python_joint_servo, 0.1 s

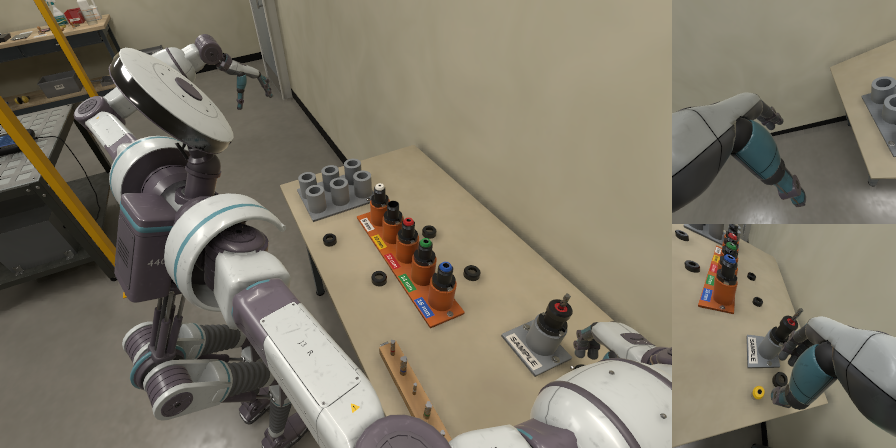R joints 98 101 -74 79 131 -67 -69, 507 -790 162, 0 1 -100, 78 62 1, 52, tips 21 22 153, 34 94 154, 9 94 155. L joints 95 96 -47 110 89 -70 16, 603 587 330, 0 0 -100, -100 0 0, 119, tips 22 14 152, 30 -130 154, 6 -130 154. Torso joints 387. Camera -47 -740 916, 44 59 -68, 74 -66 -10
right.servo_j([1.704, 1.763, -1.299, 1.386, 2.278, -1.174, -1.203])
right.gripper.move(0.052)
right.move_thumb(0.021, 0.022, 0.153)
right.move_index(0.034, 0.094, 0.154)
right.move_middle(0.009, 0.094, 0.155)
left.servo_j([1.652, 1.680, -0.814, 1.917, 1.547, -1.215, 0.285])
left.gripper.move(0.119)
left.move_thumb(0.022, 0.014, 0.152)
left.move_index(0.030, -0.130, 0.154)
left.move_middle(0.006, -0.130, 0.154)
torso.move(0.387)

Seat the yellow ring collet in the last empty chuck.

right.servo_j([1.668, 1.740, -1.374, 1.362, 2.327, -1.103, -1.289])
right.move_thumb(0.022, 0.022, 0.153)
left.servo_j([1.652, 1.679, -0.814, 1.917, 1.547, -1.216, 0.285])
